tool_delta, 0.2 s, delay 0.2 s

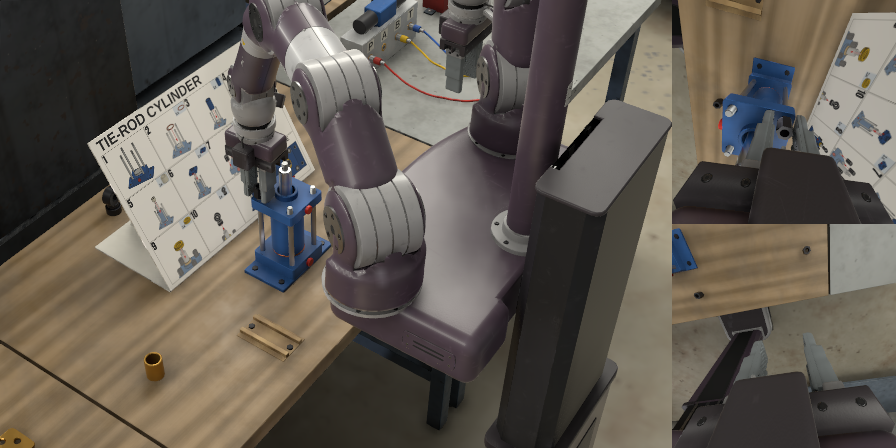R 222 1023 1499, 0 100 -1, 58 1 82, 46. L -130 1146 1340, 0 100 0, -84 1 54, 25. Base. Camera 1321, 0 67 74, 100 0 0

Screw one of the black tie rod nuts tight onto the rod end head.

R500500500500500500500 L499500500500500453475 B500500500
